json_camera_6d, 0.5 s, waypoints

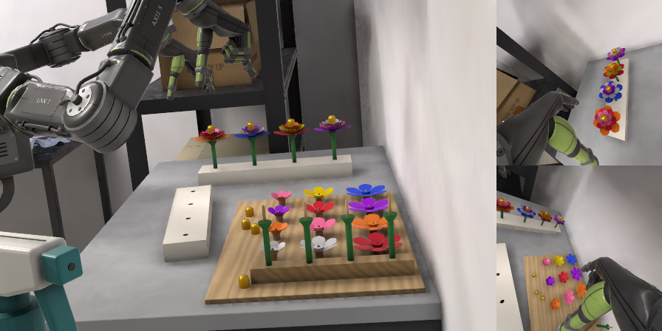R -39 -165 1361, 12 97 19, 79 -21 57, 72, tips 15 -12 123, 15 106 124, 6 43 74, -10 40 66, -21 39 60. L -142 -183 1835, 10 97 24, -80 22 -56, 96, tips 15 12 123, 21 -106 124, 4 -106 125, -13 -107 122, -28 -104 102. Base. Camera 482, -10 -97 -24
{"right": {"position": [-0.039, -0.165, 1.361], "rotation": [-0.600, -0.080, 0.796, 0.791, -0.210, 0.575], "gripper": 0.072, "thumb": [0.015, -0.012, 0.123], "index": [0.015, 0.106, 0.124], "middle": [0.006, 0.043, 0.074], "ring": [-0.010, 0.040, 0.066], "little": [-0.021, 0.039, 0.060]}, "left": {"position": [-0.142, -0.183, 1.835], "rotation": [0.594, 0.137, -0.793, -0.799, 0.219, -0.561], "gripper": 0.096, "thumb": [0.015, 0.012, 0.123], "index": [0.021, -0.106, 0.124], "middle": [0.004, -0.106, 0.125], "ring": [-0.013, -0.107, 0.122], "little": [-0.028, -0.104, 0.102]}, "base": [0.000, 0.000, 0.000]}

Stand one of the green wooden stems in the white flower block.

{"right": {"position": [0.003, -0.142, 1.311], "rotation": [-0.511, -0.033, 0.859, 0.847, -0.193, 0.496], "gripper": 0.072, "thumb": [0.015, -0.012, 0.123], "index": [0.016, 0.106, 0.124], "middle": [0.006, 0.043, 0.074], "ring": [-0.010, 0.040, 0.066], "little": [-0.021, 0.039, 0.060]}, "left": {"position": [-0.142, -0.183, 1.835], "rotation": [0.594, 0.136, -0.793, -0.798, 0.219, -0.561], "gripper": 0.096, "thumb": [0.015, 0.012, 0.123], "index": [0.021, -0.106, 0.124], "middle": [0.004, -0.106, 0.125], "ring": [-0.013, -0.107, 0.122], "little": [-0.028, -0.104, 0.102]}, "base": [0.000, 0.000, 0.000]}
